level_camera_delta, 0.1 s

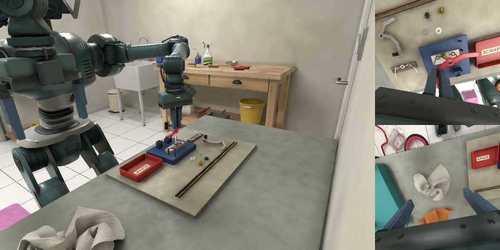R -262 147 410, 0 100 0, 56 0 83, 110. L -49 301 760, -1 100 0, -89 -1 -46, 7. Base. Camera 413, -1 37 93, 100 3 0

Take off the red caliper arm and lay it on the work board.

R500500500 L505494453503500504493 B500500500
